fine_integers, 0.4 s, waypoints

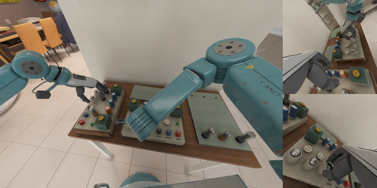R 355 -66 112, -4 -1 -100, 87 -50 -3, 23, tips 15 27 124, 21 64 125, 4 66 126. L 460 175 215, 1 1 -100, -43 90 0, 45, tips 15 -17 124, 21 -77 125, 4 -77 125. Base. Head -6 47. Camera 145 -9 551, 68 -7 -73, -11 -99 0
35497,-6598,11189,-27102,-15721,678,2252,1521,2723,12427,2115,6383,12514,400,6567,12553,46001,17466,21453,-6938,30576,68,4451,1537,-1711,12422,2113,-7661,12538,391,-7663,12506,0,0,0,-1081,8123

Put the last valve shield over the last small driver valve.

35499,-6581,9350,-27088,-15730,654,855,1625,3995,12129,2053,5618,12278,433,6080,12401,45991,17478,21479,-6936,30576,63,4474,1551,-1687,12423,2110,-7666,12535,394,-7668,12501,10,-46,-6,-1076,8123
